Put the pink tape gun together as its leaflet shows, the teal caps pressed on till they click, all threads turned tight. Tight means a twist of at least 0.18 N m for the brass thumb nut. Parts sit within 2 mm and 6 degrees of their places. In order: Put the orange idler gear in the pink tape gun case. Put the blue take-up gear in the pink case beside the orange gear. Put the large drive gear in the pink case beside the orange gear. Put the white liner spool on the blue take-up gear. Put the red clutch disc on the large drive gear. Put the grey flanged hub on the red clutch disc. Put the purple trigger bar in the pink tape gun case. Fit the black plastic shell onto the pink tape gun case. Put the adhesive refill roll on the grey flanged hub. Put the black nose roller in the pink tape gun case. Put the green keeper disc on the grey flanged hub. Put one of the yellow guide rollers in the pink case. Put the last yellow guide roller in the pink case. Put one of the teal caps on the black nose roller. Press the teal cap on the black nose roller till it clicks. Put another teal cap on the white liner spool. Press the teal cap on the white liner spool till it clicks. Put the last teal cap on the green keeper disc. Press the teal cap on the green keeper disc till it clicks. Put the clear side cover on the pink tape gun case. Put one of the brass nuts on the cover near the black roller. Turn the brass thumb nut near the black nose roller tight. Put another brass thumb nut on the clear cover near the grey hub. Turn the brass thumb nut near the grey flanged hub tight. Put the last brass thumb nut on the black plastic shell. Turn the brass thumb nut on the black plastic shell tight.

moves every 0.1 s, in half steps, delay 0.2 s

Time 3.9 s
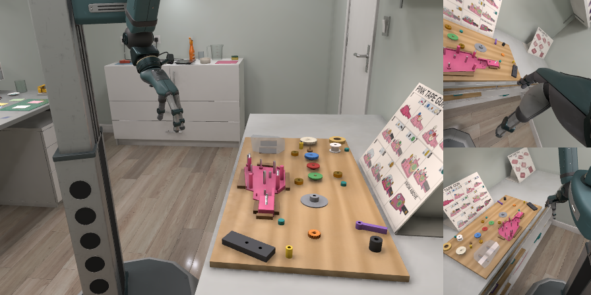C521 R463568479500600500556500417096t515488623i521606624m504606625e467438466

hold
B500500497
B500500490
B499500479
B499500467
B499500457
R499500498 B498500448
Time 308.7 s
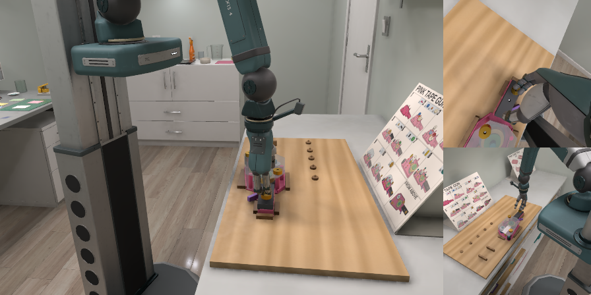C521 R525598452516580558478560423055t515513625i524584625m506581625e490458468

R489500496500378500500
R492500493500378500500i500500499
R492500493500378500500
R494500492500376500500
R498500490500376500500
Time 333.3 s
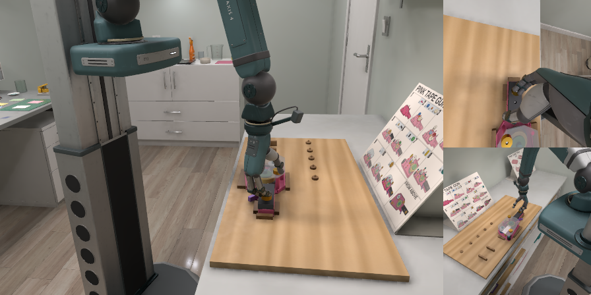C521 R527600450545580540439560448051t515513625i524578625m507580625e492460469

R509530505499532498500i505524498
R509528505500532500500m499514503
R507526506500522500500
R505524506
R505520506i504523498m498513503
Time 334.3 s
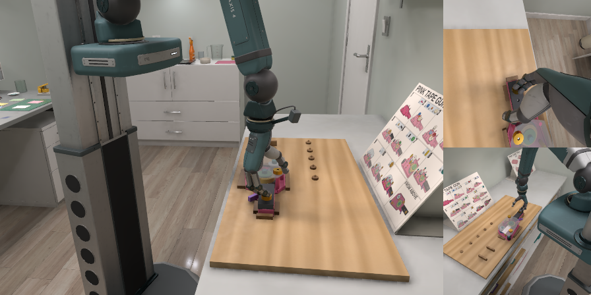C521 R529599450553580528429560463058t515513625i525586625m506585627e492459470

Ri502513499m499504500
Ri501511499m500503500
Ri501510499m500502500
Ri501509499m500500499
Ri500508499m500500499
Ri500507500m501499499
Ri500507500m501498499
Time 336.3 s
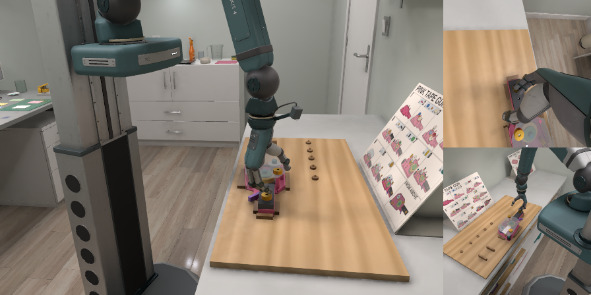C521 R530597450554580527429560464055t515513625i523584625m506581626e492457471

R487480506489454490500
R486488507486444489500
R488490508481442489500
R486490509480442490500
R486490509479440492500
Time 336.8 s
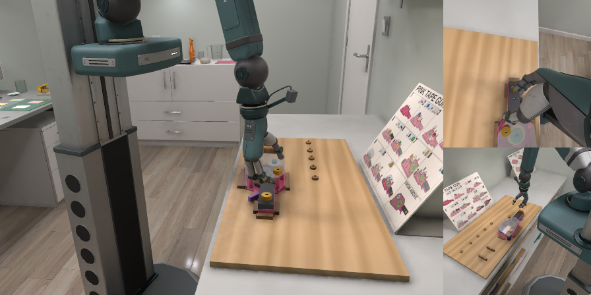C521 R527591452549579538449561440053t515513625i523580625m506581626e488450472

R487490510477440493500
R488490512475440494500
R488488512473440495500
R489488514472440498500
R489488514471440499500
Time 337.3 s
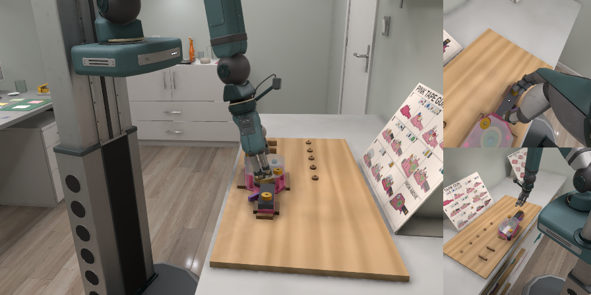C521 R523588455532584544495548412053t515513625i523580625m506581626e485446473

R490490516469440499500
R488490517468442502500
R486490518466442503500
R487490519464442504500
R487490519462444505500
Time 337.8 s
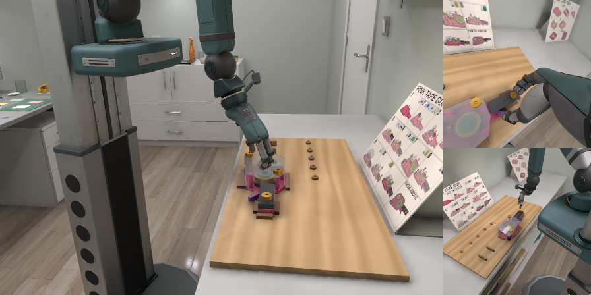C521 R519585458512595530545522413053t515513625i523580625m506581626e484443475

R490490516466452503500
R493494514473462504500
R495498509484476503500
hold
hold
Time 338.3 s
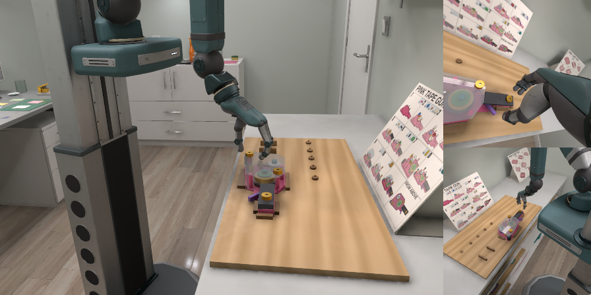C521 R515583460501600503579501439053t515513625i523580625m506581626e485442477

hold
hold
hold
R501500502
hold
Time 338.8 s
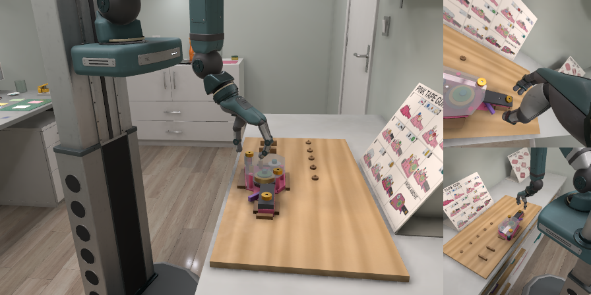C521 R515583461500600500582500443053t515513625i523580625m506581626e485442477

hold
hold
hold
hold
hold
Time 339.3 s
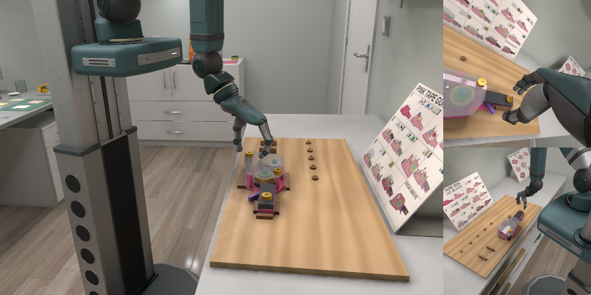C521 R515583461500600500582500442053t515513625i523580625m506581626e485442477

done
